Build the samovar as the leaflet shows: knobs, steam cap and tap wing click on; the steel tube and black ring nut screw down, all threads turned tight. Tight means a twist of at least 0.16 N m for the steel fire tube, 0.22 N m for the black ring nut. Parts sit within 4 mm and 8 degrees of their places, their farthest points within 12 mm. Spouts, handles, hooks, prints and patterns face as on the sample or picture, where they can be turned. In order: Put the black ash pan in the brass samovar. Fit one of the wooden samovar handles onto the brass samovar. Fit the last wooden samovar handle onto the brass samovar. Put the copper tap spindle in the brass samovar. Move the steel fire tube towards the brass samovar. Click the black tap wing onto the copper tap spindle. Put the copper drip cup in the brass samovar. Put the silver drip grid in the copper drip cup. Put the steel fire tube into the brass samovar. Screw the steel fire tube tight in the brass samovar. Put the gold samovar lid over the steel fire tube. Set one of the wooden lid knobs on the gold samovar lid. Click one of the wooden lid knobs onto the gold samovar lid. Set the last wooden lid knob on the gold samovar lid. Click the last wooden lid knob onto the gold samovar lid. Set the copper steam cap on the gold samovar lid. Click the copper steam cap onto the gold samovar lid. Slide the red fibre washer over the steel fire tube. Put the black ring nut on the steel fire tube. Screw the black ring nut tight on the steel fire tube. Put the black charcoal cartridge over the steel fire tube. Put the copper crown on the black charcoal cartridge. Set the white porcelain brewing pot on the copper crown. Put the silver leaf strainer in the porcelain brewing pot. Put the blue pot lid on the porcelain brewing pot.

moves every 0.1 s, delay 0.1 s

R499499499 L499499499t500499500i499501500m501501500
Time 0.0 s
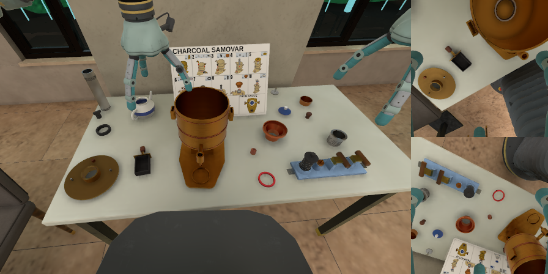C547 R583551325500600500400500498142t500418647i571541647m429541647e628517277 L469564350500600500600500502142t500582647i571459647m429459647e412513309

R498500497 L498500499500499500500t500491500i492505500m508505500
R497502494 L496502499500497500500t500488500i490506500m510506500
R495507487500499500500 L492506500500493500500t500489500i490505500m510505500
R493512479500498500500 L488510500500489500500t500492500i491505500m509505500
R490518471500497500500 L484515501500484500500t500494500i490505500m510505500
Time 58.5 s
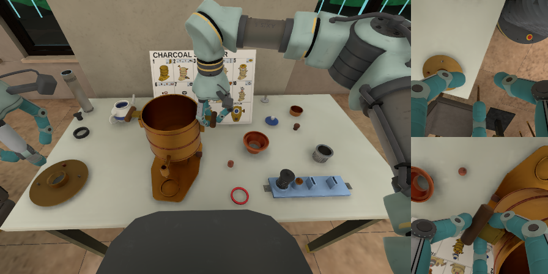C547 R505591351505600500401505512023t500481646i517511646m483511646e567532324 L422566301500600500578500437042t500529646i525486646m475485646e365526265

Rt500499500i501501500m499501500
Rt500498500i502502500m498502500
Rt500497499i503502499m497502499
Rt500493500i506503500m494503500
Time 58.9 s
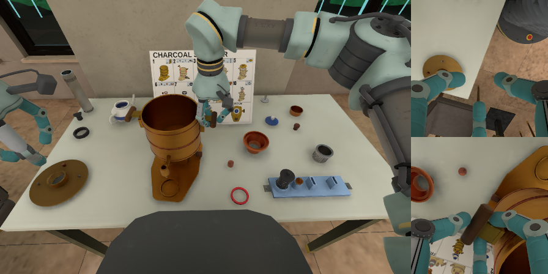C547 R505591351505600500401505512029t500479646i519512646m480512647e567532324 L422566301500600500578500437042t500529646i525486646m475485646e365526265

Rt500493500
hold
hold
hold
R501498499
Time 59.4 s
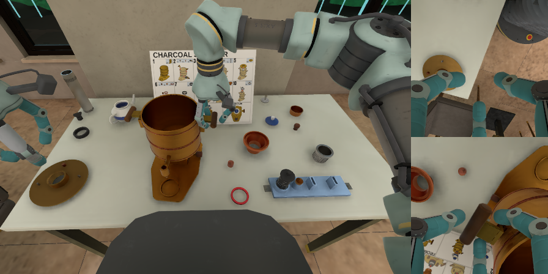C547 R505591351505600500401505512042t500471646i525515646m475515647e567532324 L422566301500600500578500437042t500529646i525486646m475485646e365525265

R501496499
R501492499
R501488498
R501484498
R502481498
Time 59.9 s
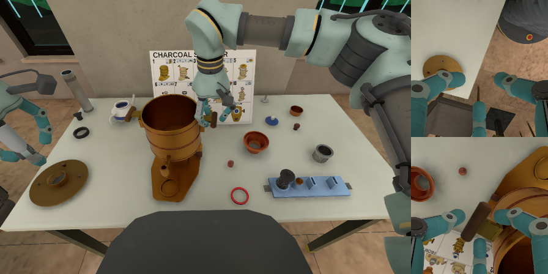C547 R505589351505600500401505512042t500471646i525515646m475515647e567531324 L422566301500600500578500437042t500529646i525486646m475485646e365525265

R504481498
R508484497
R512488494
R515494492500499500500
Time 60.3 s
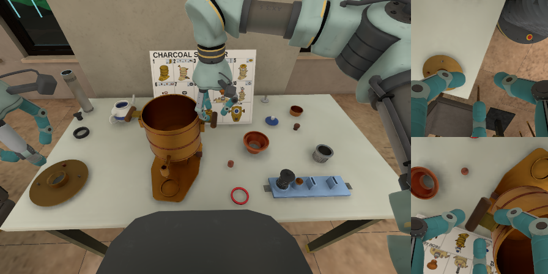C547 R506583351505600500401505512042t500471646i525515646m475515647e568527323 L422566301500600500578500437042t500529646i525486646m475485646e365525265

R517498490t500504500i497498500m504497500
R519503488
R522506486501499501500t500501500i498498500m503498499
R524509484t500508497i489493496m511494495
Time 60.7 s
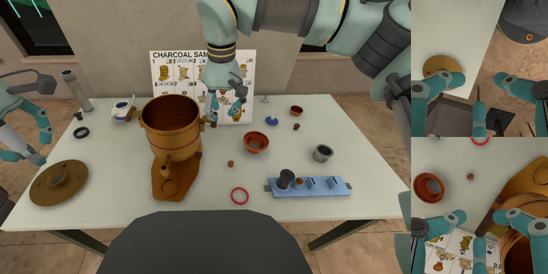C547 R512582348505600500401505511036t500474646i523514646m477513647e574526321 L422566301500600500578500437042t500529646i525486646m475485646e365525265

R528511481t500503499i496497499m505497498
R531513478499499501500t500510497i488493495m512493495
R536516475t500497502i505503502m495503503
R540519473500499501500
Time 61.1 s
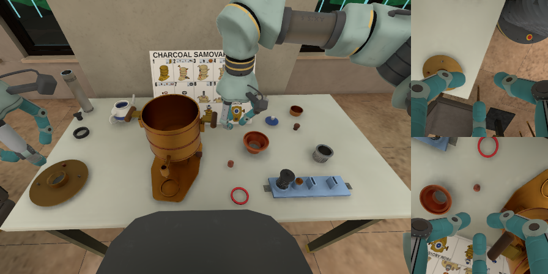C547 R521586342504600501401504510020t500480644i516509644m486508644e585530319 L422566301500600500578500437042t500529646i525486646m475485646e365526265

R544521472500499501500
R547522472500498501500m496502501
R550522473
R551522475500498501500
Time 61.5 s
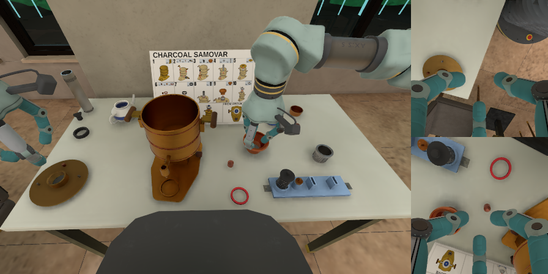C547 R536594332503600501400502508032t500476646i521512646m480512647e602536312 L422566301500600500578500437042t500529646i525486646m475485646e365526265

R551522478
R550520482499499501500e544513462
R548520486499499501500e538510462
R545518491
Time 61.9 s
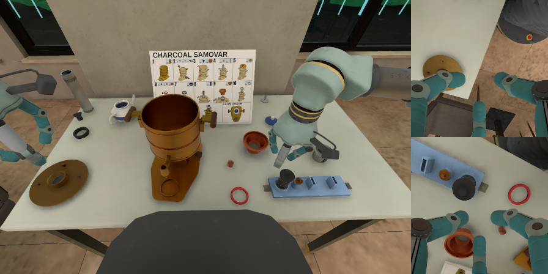C547 R552601325501600501400501506033t500476647i521512646m479512647e620542300 L422566302500600500578500437042t500529646i525486646m475485646e365526265

R541520495500498501500
R535522498
R526524501
R517524501
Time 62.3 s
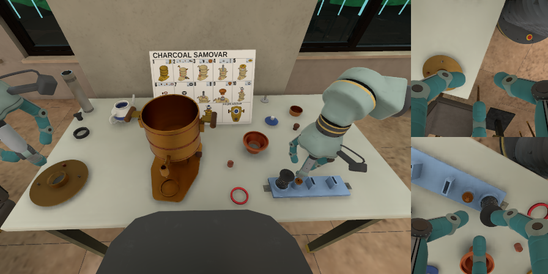C547 R570610322499600500400499504033t500476647i521512646m479512647e630546287 L422566302500600500578500437042t500529646i525486646m475485646e365526265

R509519501
R504514500
R501508499
hold
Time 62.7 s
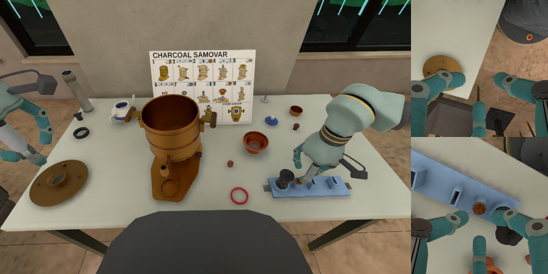C547 R574618323500600500400500504033t500476647i521512646m479512647e632550284 L422566302500600500578500437042t500529646i525486646m475485646e365526265

hold
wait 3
R499498499
R498498500
hold
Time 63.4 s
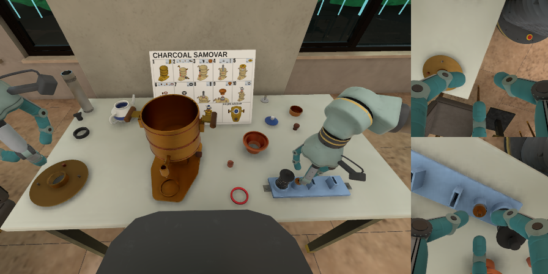C547 R574619323500600500400500504033t500476647i521512646m479512647e632551284 L422566302500600500578500437042t500529646i525486646m475485646e365526265

hold
hold
R501503499
R501508498
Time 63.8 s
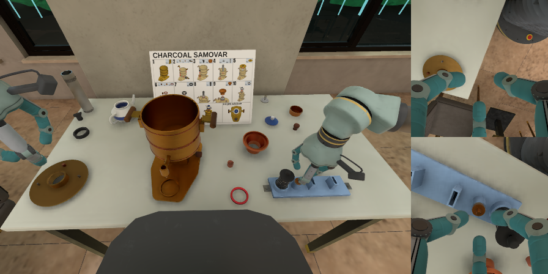C547 R574619323500600500400500504033t500476647i521512646m479512647e632551284 L422566302500600500578500437042t500529646i525486646m475485646e365526265

R501516498
R501520498
R501521499
R500518500
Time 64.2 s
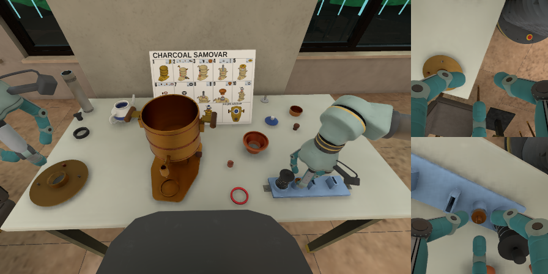C547 R574625323500600500400500504033t500476647i521512646m479512647e632553285 L422566302500600500578500437042t500529646i525486646m475485646e365526265

R500513500
R500508499
R500504499
hold
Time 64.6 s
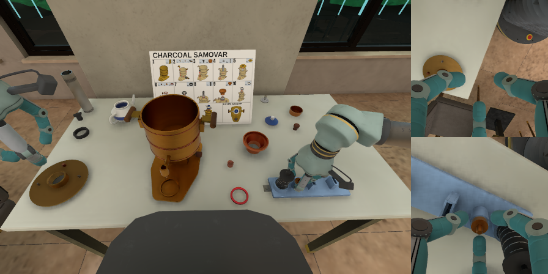C547 R574630323500600500400500504033t500476647i521512646m479512647e632556285 L422566302500600500578500437042t500529646i525486646m475485646e365526265

hold
Rt500504500i497498500m504498500
Rt500505500i496498500
Rt500505500m504498500
Rt500505500i496498500m504497500
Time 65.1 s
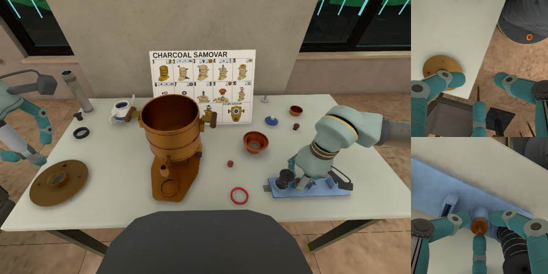C547 R574630323500600500400500504029t500478647i520512646m480511647e632556285 L422566302500600500578500437042t500529646i525486646m475485646e365526265

Rt500505500i496498500m504497500
Rt500501500i496498500m505497500
Rt500499500i496498500m502499500
Rt500505498i496498498m505497497
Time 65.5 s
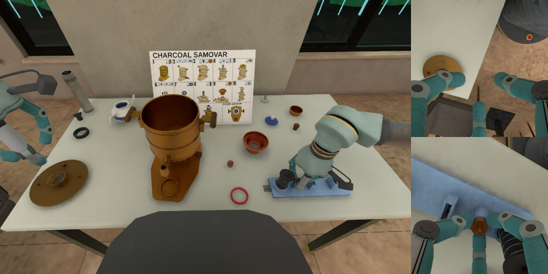C547 R574630323500600500400500504019t500482647i516509647m485508647e632556285 L422566302500600500578500437042t500529646i525486646m475485646e365526265

Rt500512495i489494494m512493493
Rt500518492i482490489m519489488
Rt500518491i481489488m520489488
hold
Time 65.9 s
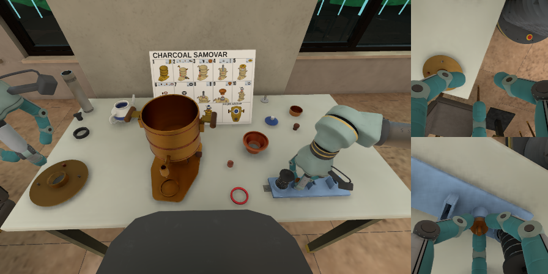C547 R574630323500600500400500504016t500484647i514508646m486508646e632556285 L422566302500600500578500437042t500529646i525486646m475485646e365526265

Ri482489489
hold
Rm519488488
hold
hold
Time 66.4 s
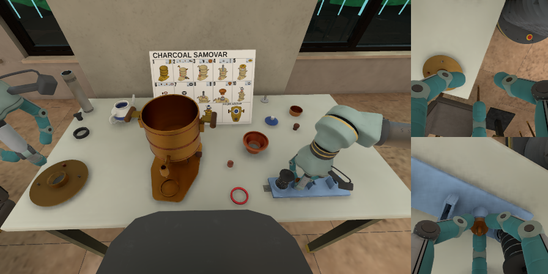C547 R574630323500600500400500504016t500484646i514508646m486508646e632556285 L422566302500600500578500437042t500529646i525486646m475485646e365526265

hold
R500497499
R500494499
R500488499
R500483499
R500478499
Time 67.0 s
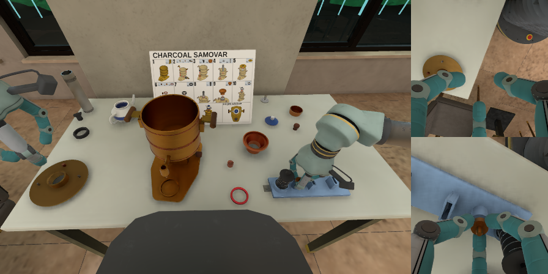C547 R574629323500600500400500504016t500484646i514508646m486508646e632555285 L422566302500600500578500437042t500529646i525486646m475485646e365526265

R499473500500499500500
R497468500500498500500e498483502 Le500500501
R494463502500497500500
R489461503500496500500
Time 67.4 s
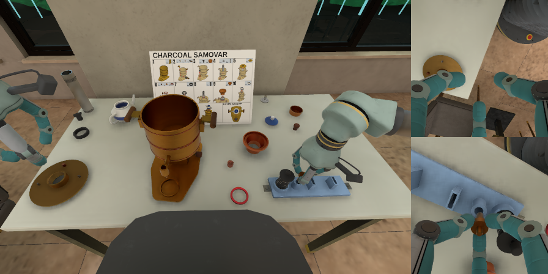C547 R574620323500600500400500503016t500484646i514508646m486508646e632551284 L422566302500600500578500437042t500529646i525486646m475485646e365526265

R483460504500495500500
R476463504500495500500
R469467503500495500500
R463473501500495500500
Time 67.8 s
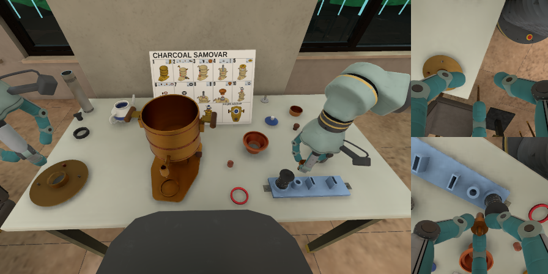C547 R568606325500600501400500497016t500484646i514508646m486508646e629544289 L422566302500600500578500437042t500529646i525486646m475485646e365526265

R458479499500495500500
R453484496500495500500
R449489493500494500500e462490535
R444492489500493501500e456492536
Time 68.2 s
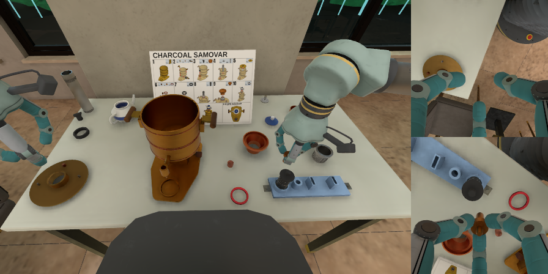C547 R554598325500600500400500491016t500484646i514508646m486508646e619539299 L422566302500600500578500437042t500529646i525486646m475485646e365526265

R441494486500493501500e451494536
R438496485500493501500e446498536
R438496485500493500500e442498534
R437496486500493500500e439496530
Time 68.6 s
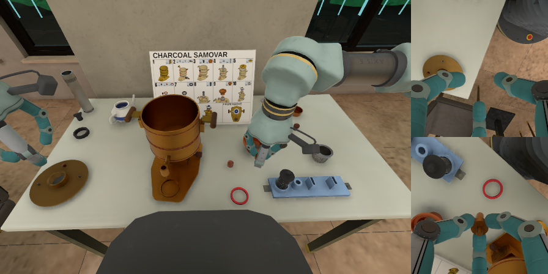C547 R532596321500600500402500483016t500484646i514508646m486508646e602537312 L422566302500600500578500437042t500529646i525486646m475485646e365526265

R437495488500493501500e437496525
R437494490500493501500e436498521
R438492493500493501500e437498516
R441492497500493500500m518487488e439496511
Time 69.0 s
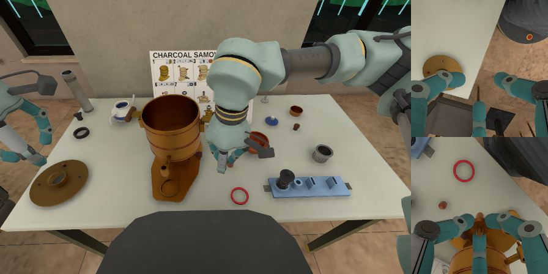C547 R509595316500600500403500474016t500484646i514508646m486508646e579535322 L422566301500600500578500437042t500529646i525486646m475485646e365526265

R445492500500494500500e444494506
R451491503500494501500e452493502
R458491505501495501500
R465493507501496501500
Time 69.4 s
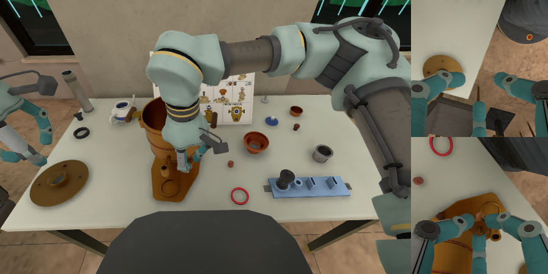C547 R488592316500600500406500466016t500484646i514508646m486507646e558533325 L422566301500600500578500437042t500529646i525486646m475485646e365526265

R470495507500496501500
R475500507500497501500
R479505507500497500500
R485510506
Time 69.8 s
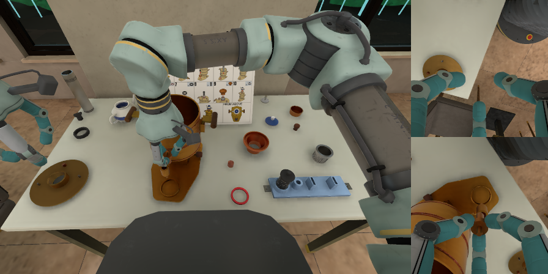C547 R477590318500600500408500462016t500484646i514508646m486507646e547531324 L422566302500600500578500437042t500529646i525486646m475485646e365526265

R490512504
R496511501
R500508499
R502504499501499501500
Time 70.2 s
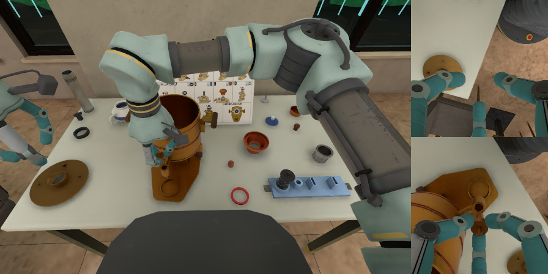C547 R471595321500600500408500460016t500484646i514508646m486507646e542534324 L422566301500600500578500437042t500529646i525486646m475485646e366525265

hold
R501499499
R500498499500500500500
hold
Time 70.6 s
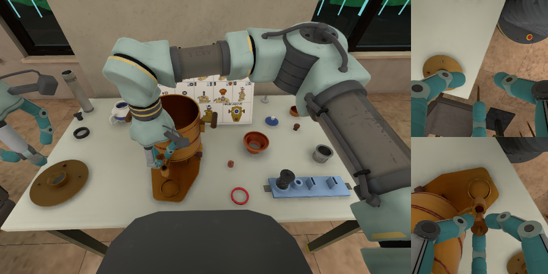C547 R472596321499600500409500459016t500484646i514508646m486507646e542535325 L422566301500600500578500437042t500529646i525486646m475485646e365526265

hold
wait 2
R502499499
R503499499
hold
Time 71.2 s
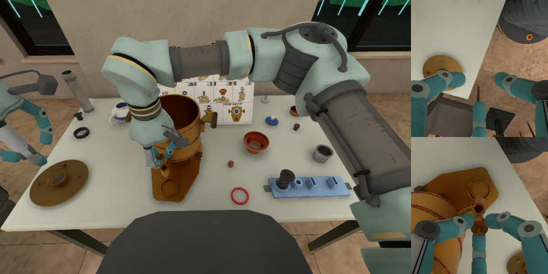C547 R471596321500600500409500459016t500484646i514508646m486507646e542535324 L422566301500600500578500437042t500529646i525486646m475485646e365526265

hold
hold
R501500498
R500502498
R500506499501500499500
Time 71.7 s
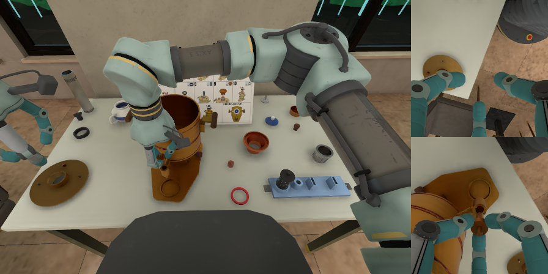C547 R472596321500600500409500459016t500484646i514508646m486507646e542535325 L422566301500600500578500437042t500529646i525486646m475485646e365526265

R500510499502501499500
R501513499
R501514498
R501516499
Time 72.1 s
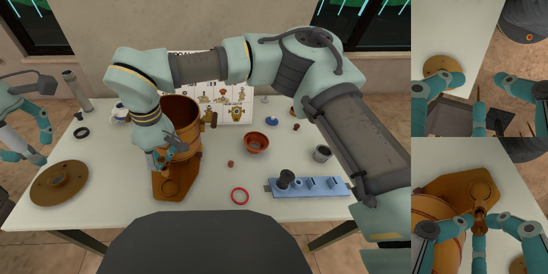C547 R472600321501600502408501460016t500484646i514508646m486507646e541537325 L422566301500600500578500437042t500529646i525486646m475485646e366526265

R501516499
R501513499
R501507499
hold
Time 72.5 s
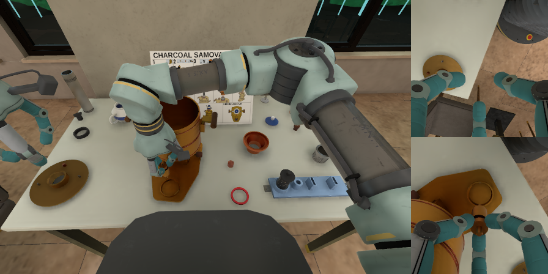C547 R472606321501600502408501460016t500484646i514508646m486507646e541541325 L422566301500600500578500437042t500529646i525486646m475485646e365526265

Ri483488489m519488488
hold
hold
Rt500508496i491494495m510494495
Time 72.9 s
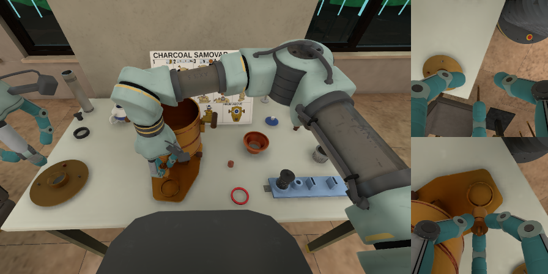C547 R472607321501600502408501460016t500484646i514508646m486507646e541541325 L422566301500600500578500437042t500529646i525486646m475485646e365526265

Rt500501500i499500500m500499500
Rt500499500i501501500m499500500
Rt500498500i502501500m498501500
Rt500496499i503502499m497502499
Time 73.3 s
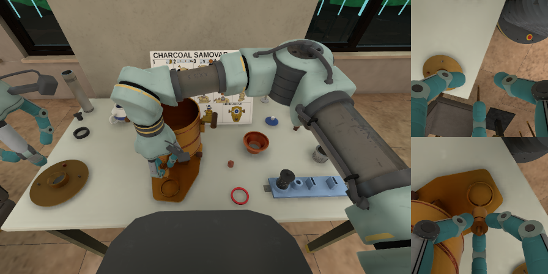C547 R472607321501600502408501460018t500483647i515508646m485508647e541541325 L422566302500600500578500437042t500529646i525486646m475485646e365526265

Rt500495500i505503500m495503500
hold
Ri502501501
R501497499t500499500m499501500
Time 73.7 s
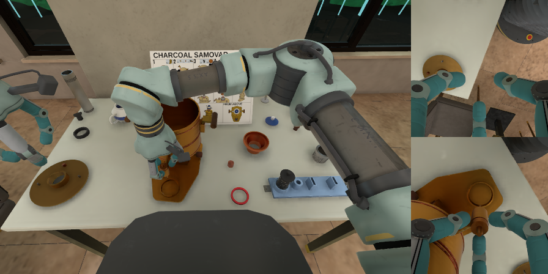C547 R472607321501600502408501460029t500478647i520511646m480511646e541541325 L422566302500600500578500437042t500529646i525486646m475485646e365526265

R501494499
R501489499
R501484499
R503479498
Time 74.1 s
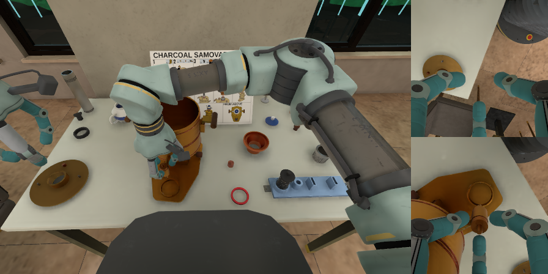C547 R472605321501600502408501460030t500477647i520511647m479512647e541540325 L422566301500600500578500437042t500529646i525486646m475485646e365526265

R506476497
R511478495
R517481493
R523486490
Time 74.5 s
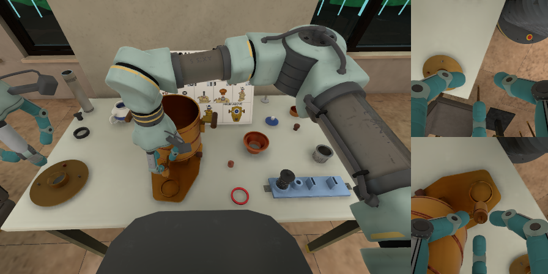C547 R473598320500600502408501460030t500477647i520511647m479512647e543535325 L422566301500600500578500437042t500529646i525486646m475485646e366526265

R527488489
R532491487
R537491486499500499500
R544491485
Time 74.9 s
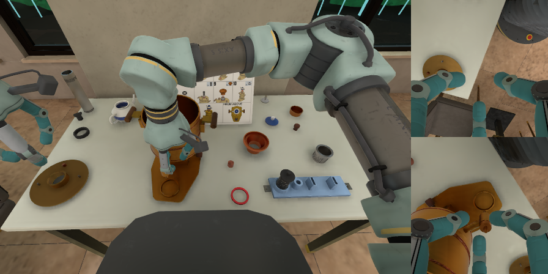C547 R482594317500600502408501460030t500477647i520511647m479512647e552532325 L422566302500600500578500437042t500529646i525486646m475485646e365526265

R549489484
R555488484499500500500
R558486484
R560484486499500500500
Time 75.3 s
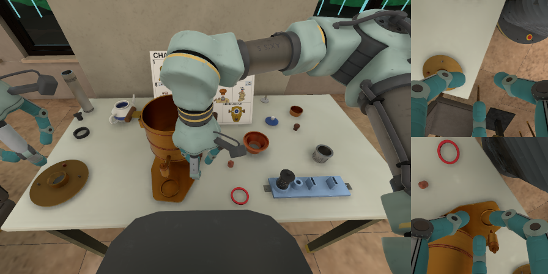C547 R499590311501600501408501460030t500477647i520511647m479512647e568530324 L422566302500600500578500437042t500529646i525486646m475485646e365526265

R560482487
R560481490
R560479492499500500500
R560477494
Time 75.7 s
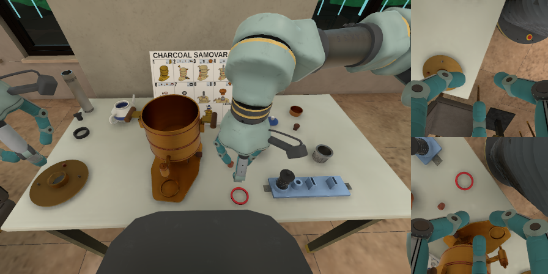C547 R521584307500600501408501460030t500477647i520511647m479512647e590528317 L422566302500600500578500437042t500529646i525486646m475485646e365526265

R559475497
R559475499
R559475500
R559476499
